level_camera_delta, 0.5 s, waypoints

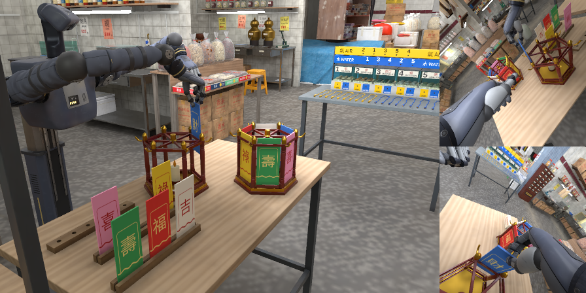R -98 315 1359, 6 100 2, 87 -6 48, 0, tips 14 39 124, 23 54 125, 5 53 126, -10 43 56, -22 42 51. L -158 301 1656, 0 100 0, -61 0 79, 0, tips 64 -96 80, 22 -63 93, 5 -64 98, -12 -60 93, -30 -54 80. Base. Camera 652, 0 34 94, 100 1 0

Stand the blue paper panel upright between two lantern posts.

R500580500500500500500t501516493i499491496m500492496r500499500l500500500 L499501500t500500500i500500500m500500500r500501499l500501500 B500500500
